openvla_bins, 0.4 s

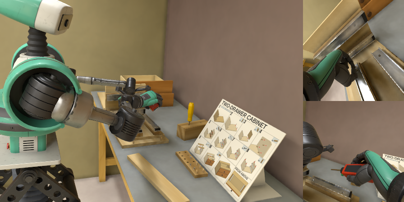R 5 13 1453, 25 42 87, 76 -65 10, 36, tips 16 19 125, 21 69 125, 5 69 125, -12 69 121, -28 65 109. L -135 71 1646, -5 95 30, 31 30 -90, 0, tips 17 -38 107, 19 -52 108, 7 -45 65, -10 -42 58, -21 -42 52. Base. Camera 646, 5 -95 -30

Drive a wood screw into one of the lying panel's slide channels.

128 128 128 128 128 128 55 128 128 128 128 128 128 128 128 128 128 128 128 128 128 128 129 127 128 130 128 128 0 128 128 128 128 128 128 128 128 128 128 128 128 128 128 128 128 128 128
